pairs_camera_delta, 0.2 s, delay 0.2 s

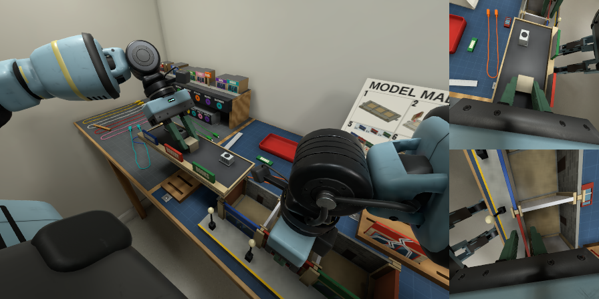R 110 184 315, 1 78 63, 64 -49 60, 26. L -92 -20 443, 45 87 23, -63 49 -60, 30. Base. Camera 388, 0 -78 -63

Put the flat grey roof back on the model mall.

R: position x=+0 y=-27 z=-21 rotation rx=+0.0 ry=+0.0 rz=+0.0 | L: position x=+6 y=+2 z=-4 rotation rx=-0.1 ry=+0.0 rz=+0.0 grip=-30 | base forward=+0 left=+0 turn_left=+0.0
